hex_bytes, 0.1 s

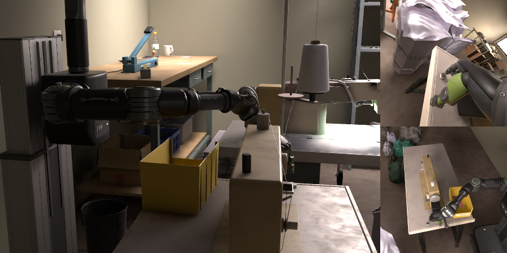R 247 410 1264, -1 100 0, 82 1 -58, 53, tips 16 4 113, 17 95 110, 6 50 71, -12 46 64, -26 43 58. Camera 1218, 0 22 97, 100 0 0

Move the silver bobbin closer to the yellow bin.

7C688A85F8057FC7318B380D8367BE8087E17D7800800800800800800800800800
